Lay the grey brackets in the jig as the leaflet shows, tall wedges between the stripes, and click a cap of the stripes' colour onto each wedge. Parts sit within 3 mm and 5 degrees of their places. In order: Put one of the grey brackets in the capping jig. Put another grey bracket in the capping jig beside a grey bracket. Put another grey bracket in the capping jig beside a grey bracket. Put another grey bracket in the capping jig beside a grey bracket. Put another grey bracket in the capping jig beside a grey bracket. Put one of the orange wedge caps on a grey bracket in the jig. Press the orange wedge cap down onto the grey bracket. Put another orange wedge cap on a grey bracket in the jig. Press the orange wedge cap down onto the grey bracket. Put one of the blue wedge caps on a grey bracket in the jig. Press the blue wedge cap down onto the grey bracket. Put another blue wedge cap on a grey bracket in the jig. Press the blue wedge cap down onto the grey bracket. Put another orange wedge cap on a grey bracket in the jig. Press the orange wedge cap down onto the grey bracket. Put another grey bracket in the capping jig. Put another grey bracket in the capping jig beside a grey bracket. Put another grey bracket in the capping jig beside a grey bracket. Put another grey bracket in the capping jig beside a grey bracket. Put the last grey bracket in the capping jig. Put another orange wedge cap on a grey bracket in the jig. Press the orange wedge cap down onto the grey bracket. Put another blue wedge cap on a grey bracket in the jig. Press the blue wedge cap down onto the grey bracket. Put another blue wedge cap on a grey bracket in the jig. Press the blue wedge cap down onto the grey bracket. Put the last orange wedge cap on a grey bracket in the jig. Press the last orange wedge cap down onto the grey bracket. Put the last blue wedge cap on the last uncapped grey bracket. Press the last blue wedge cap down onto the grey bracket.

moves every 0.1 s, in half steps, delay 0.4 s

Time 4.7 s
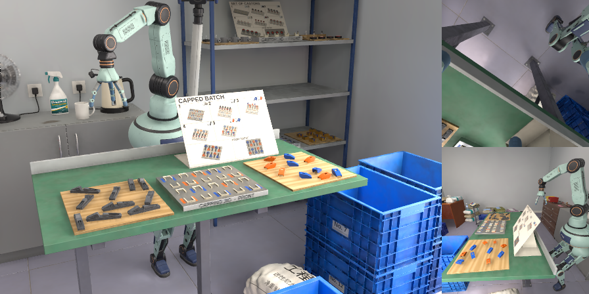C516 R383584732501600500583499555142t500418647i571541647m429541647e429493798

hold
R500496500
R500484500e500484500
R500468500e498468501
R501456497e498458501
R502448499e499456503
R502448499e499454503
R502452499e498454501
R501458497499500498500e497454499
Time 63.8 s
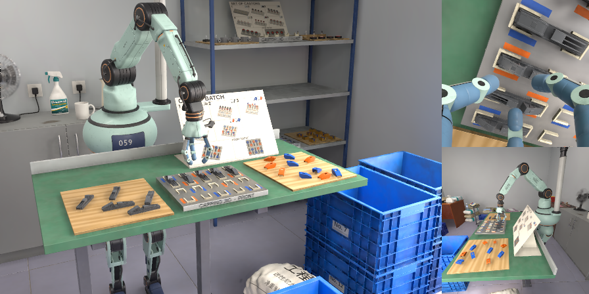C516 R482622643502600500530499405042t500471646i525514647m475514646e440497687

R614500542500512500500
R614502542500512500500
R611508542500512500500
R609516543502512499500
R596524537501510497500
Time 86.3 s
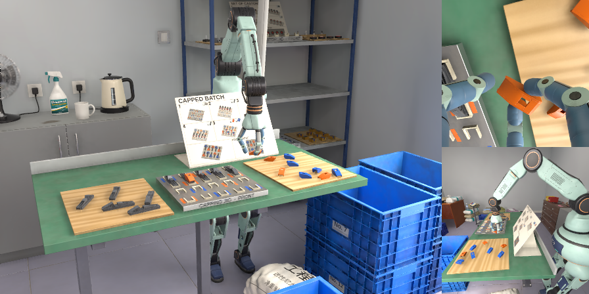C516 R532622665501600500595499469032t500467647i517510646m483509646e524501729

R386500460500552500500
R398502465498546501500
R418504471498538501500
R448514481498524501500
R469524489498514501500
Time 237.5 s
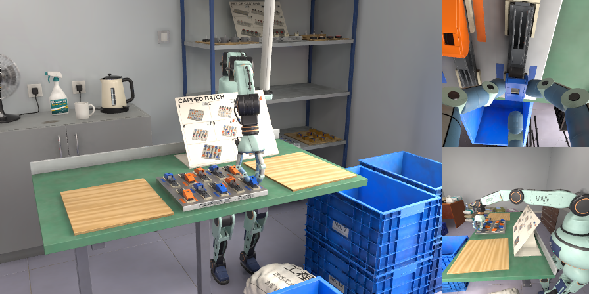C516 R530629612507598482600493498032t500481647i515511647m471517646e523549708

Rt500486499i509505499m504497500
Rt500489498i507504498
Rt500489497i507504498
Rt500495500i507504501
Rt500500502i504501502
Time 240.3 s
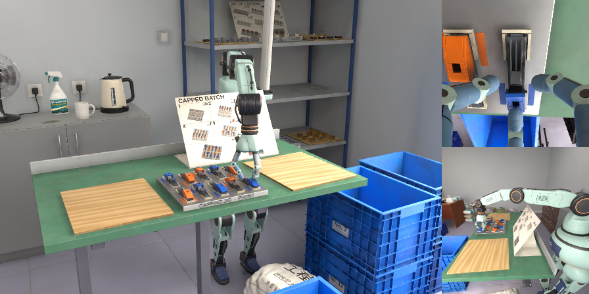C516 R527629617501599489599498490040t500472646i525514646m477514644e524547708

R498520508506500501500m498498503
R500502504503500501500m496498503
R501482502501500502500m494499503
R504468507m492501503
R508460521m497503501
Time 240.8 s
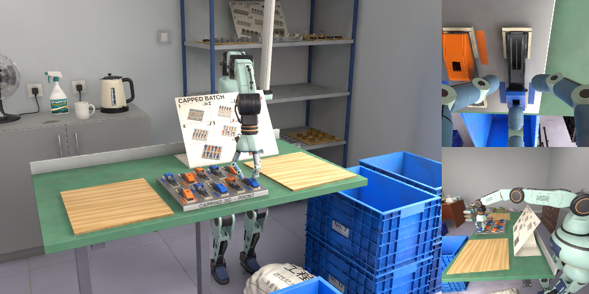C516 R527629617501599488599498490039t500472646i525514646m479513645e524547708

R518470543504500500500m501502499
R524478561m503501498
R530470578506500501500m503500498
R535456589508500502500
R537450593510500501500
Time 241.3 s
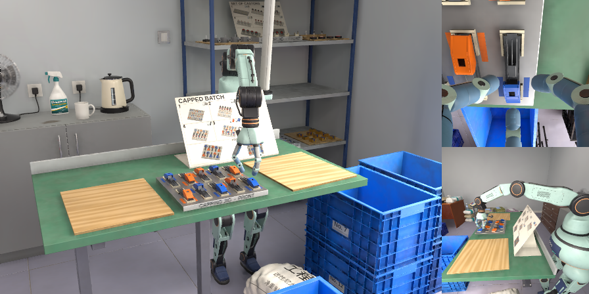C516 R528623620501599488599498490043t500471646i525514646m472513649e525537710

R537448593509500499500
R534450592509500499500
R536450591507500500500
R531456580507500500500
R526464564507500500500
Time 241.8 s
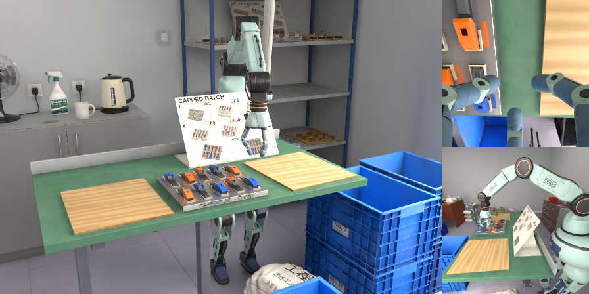C516 R537613643500600494599499490041t500471646i525514646m475514646e529509720

R517476542507500500500
R510486524
R505494511
hold
hold
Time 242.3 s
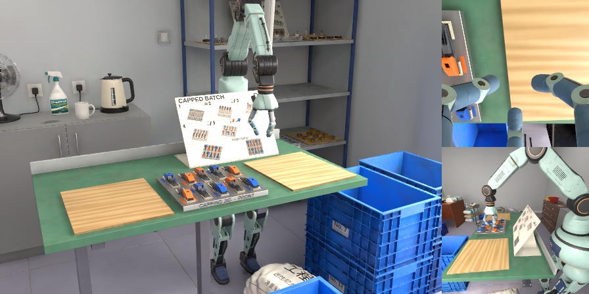C516 R545601664500600498599500490041t500471646i525514646m475514646e533490734

hold
Rt500488500i510506500m489507500
Rt500477500i521512500m479513500
Rt500467500i526515501m471517500
Rt500463500i531518500m469518500
Rt500469500i528517500m472516500
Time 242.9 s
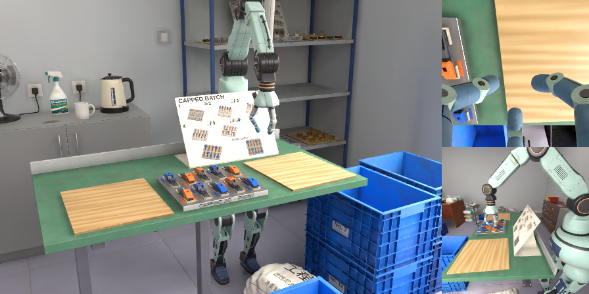C516 R546600666500600500599500490041t500471646i525514646m475514646e534488736

Rt500480499
Ri511506499m490506499
Rt500500501i504502499
Rt500500501
Rt500499500
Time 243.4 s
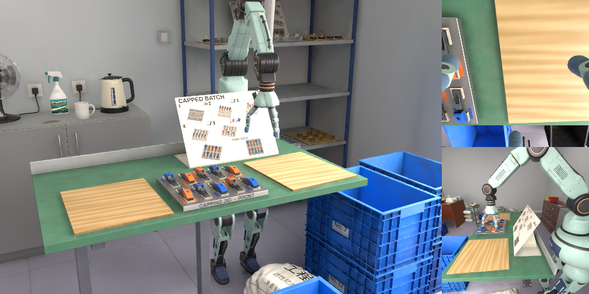C516 R546600666500600500599500490136t500423647i565537648m435538648e534488736

hold
hold
hold
hold
hold
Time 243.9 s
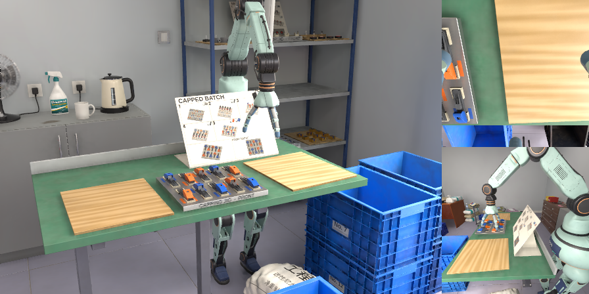C516 R546600666500600500599500490142t500418647i571541647m429541647e534488736

hold
hold
hold
hold
hold
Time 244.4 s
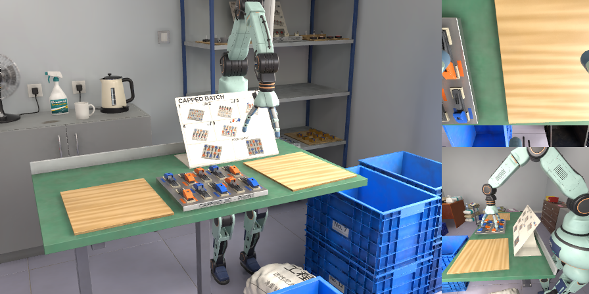C516 R546600666500600500599500490142t500418647i571541647m429541647e534488736

hold
hold
hold
hold
hold
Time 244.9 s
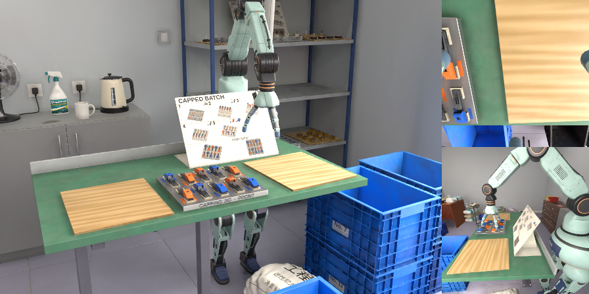C516 R546600666500600500599500490142t500418647i571541647m429541647e534488736

done
